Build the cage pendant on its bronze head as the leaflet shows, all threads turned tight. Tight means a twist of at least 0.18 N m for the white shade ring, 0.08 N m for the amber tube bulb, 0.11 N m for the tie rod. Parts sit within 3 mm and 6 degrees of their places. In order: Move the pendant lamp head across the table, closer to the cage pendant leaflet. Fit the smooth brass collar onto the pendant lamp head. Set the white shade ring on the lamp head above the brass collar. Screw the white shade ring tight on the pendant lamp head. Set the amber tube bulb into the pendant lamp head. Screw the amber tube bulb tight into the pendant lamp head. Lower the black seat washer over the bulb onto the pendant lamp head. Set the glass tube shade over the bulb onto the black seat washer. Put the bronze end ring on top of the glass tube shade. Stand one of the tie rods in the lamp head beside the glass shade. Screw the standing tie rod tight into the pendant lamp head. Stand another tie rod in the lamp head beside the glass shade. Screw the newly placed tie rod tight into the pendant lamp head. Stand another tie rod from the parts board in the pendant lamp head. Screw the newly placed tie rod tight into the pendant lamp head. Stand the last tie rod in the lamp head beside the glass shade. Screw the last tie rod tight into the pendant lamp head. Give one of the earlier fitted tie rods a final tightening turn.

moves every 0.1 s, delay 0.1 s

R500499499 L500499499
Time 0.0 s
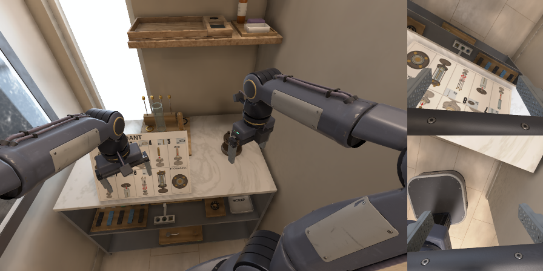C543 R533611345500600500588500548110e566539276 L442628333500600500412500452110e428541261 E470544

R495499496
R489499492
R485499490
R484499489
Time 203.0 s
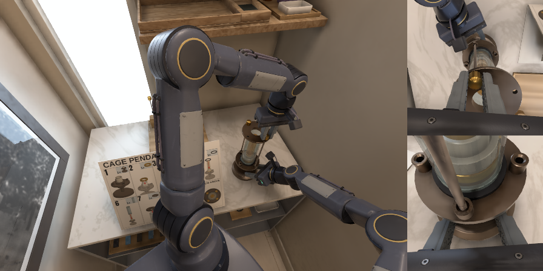C550 R553694359453570554575500566050e595605267 L554630355500600500400500497017e489540325 E554550

L500499499500559500497
L500499498500559500497e495504508
L500499498500559500497
L500499499500558500500
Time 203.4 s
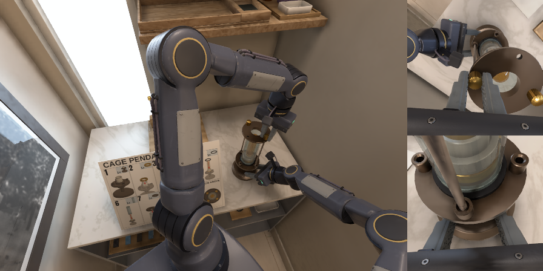C550 R553694359453570554575500566050e595605267 L554630355500600500433500574017e487541328 E554550

L500499499500557500497
L500499499500559500497
L499499499500558500500
L499499499500557500500
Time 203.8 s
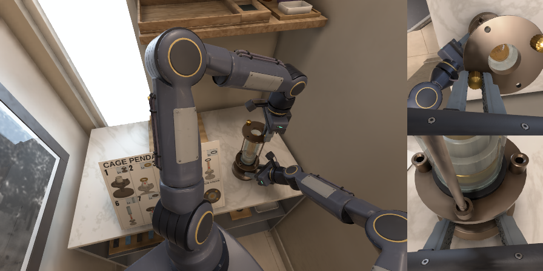C550 R553694359453570554575500566050e595605267 L555630355500600500515500599017e486543330 E554550

L500500499500557500500e495507509
L500500499500558500500
L500499499500559500497
L500499499500557500500
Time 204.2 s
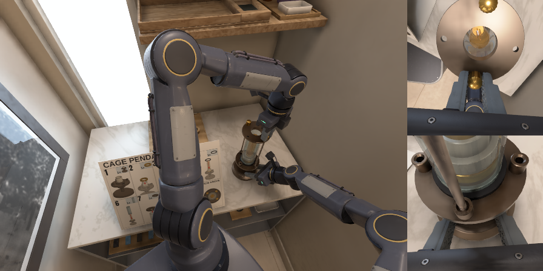C550 R553694359453570554575500566050e595605267 L555630355500600500590500543017e483546334 E554550

L500499499500558500500
L500500499500558499500
L500500499500559499500e494509511
L500500499500559500500
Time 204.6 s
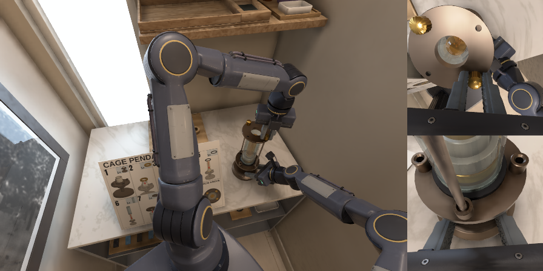C550 R553694359453570554575500566050e595605267 L554630355500600500595500469017e482547336 E554550

L500499499500559500500
L500499499500545500500
L500499499500523500500
hold
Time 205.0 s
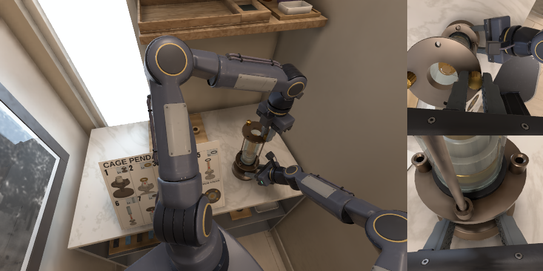C550 R553694359453570554575500566050e595605267 L554630355500600500542500409017e480551341 E554550

hold
L500499499500500499510
hold
hold
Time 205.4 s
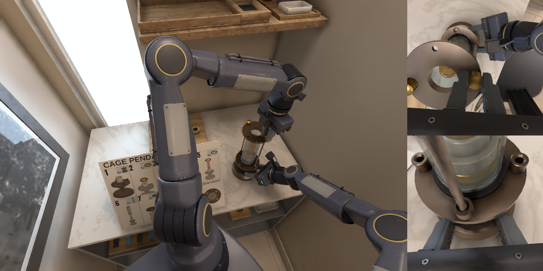C550 R553694359453570554575500566050e595605267 L554630355500600500538500407017e480551341 E554550

hold
hold
hold
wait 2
L499500498500496500500
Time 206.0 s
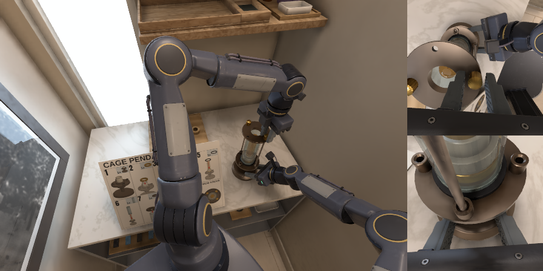C550 R553694359453570554575500566050e595605267 L555630355501600500538500407027e480551341 E554550

L499500499500475500500
L500499499500454500500
L500499499500443500500
L500499499500442500500e505495494
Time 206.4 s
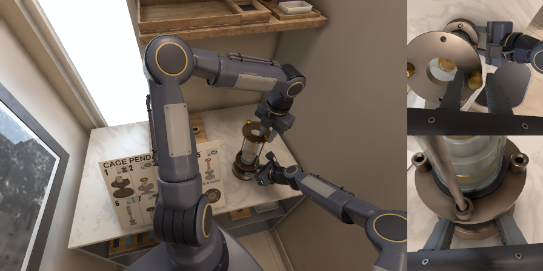C550 R553694359453570554575500566050e595605267 L554630355501600500568499427027e481549339 E554550

L500499499500443500500
L500500499500441500500
L500499499500441500500
L500499499499442500500
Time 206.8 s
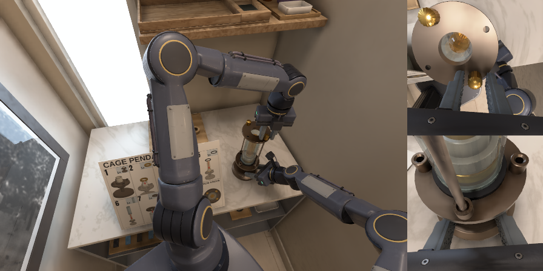C550 R553694359453570554575500566050e595605267 L554630355500600500599500516027e483546334 E554550

L499499499500442500500
L499499499500441500500
L500499499500442500500
L500500499499441500500
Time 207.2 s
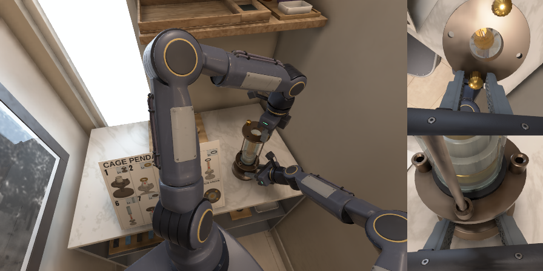C550 R553694359453570554575500566050e595605267 L554630355500600500560500580027e484544331 E554550

L500500499500441500500
L500499499500441500500e503498497
L500499499500442500500
L499500499499443500500
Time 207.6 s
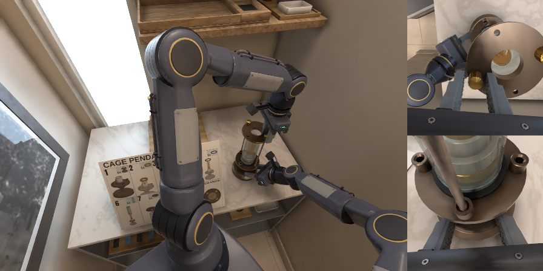C550 R553694359453570554575500566050e595605267 L554630355500600500466500594027e486542329 E554550

L500499499500441500500
L500499499500442500500
L500499499500442500500
L499500499500443500500
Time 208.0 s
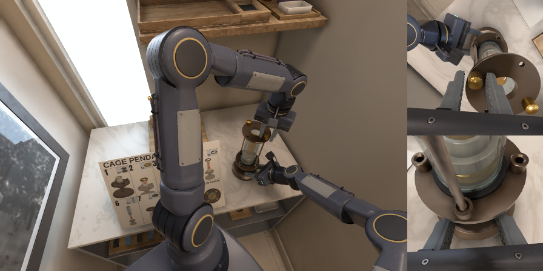C550 R553694359453570554575500566050e595605267 L555630355500600500410500543027e488540327 E554550

L500500499500442500500
L500499499500442500500
L500499499500443500500
L499499499500446500497e501499498
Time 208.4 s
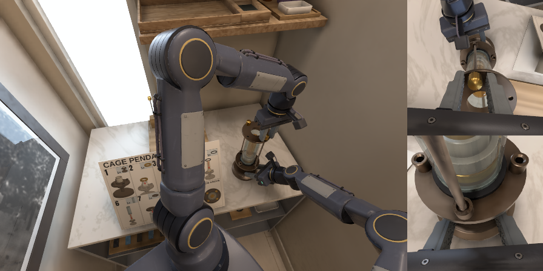C550 R553694359453570554575500566050e595605267 L554630355500600500409500459027e490539324 E554550

L499499499500467500500
L500500500500489499497
L500500499500499499497
L500499499500500500497
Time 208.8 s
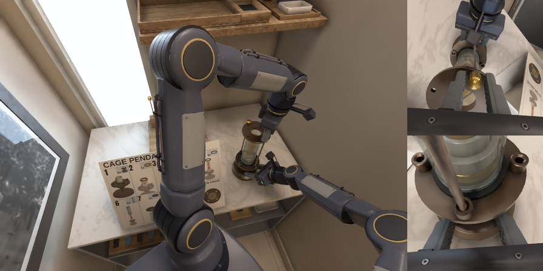C550 R553694359453570554575500566050e595605267 L554630355500600500441500419024e490539324 E554550

L500499499500500500497
L500499499500500500497
L499499499500500500497
hold
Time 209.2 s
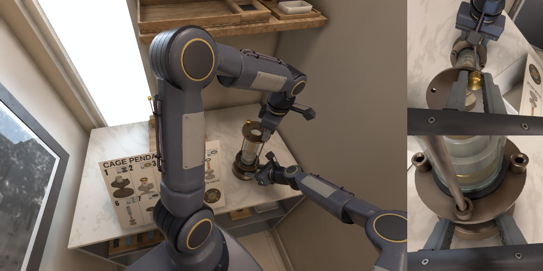C550 R553694359453570554575500566050e595605267 L554630355500600500442500419017e490539324 E554550

L499500499500500500497
L499500499500500500497
L499500499500500500497
L499500499500504500497
L499500499500525500497
L499500499501546500497
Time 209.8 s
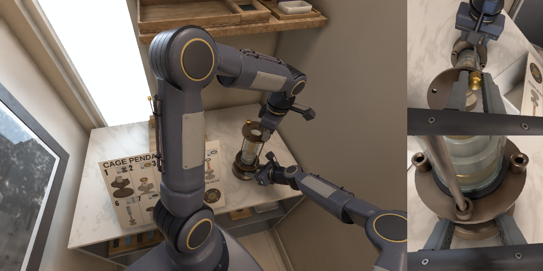C550 R553694359453570554575500566050e595605267 L554630355501600500429500429017e490539324 E554550

L499500499501556500497
L500500499500558500500
L500500499500559500500
L500500499500557500500
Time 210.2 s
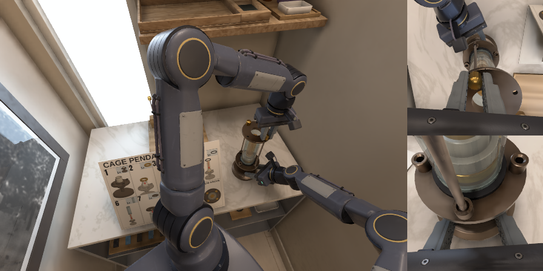C550 R553694359453570554575500566050e595605267 L554630355500600500400500496017e489540325 E554550

L500500499500558500500
L500500499501557500497
L500500499501557500497e495505508
L500500499500558500500
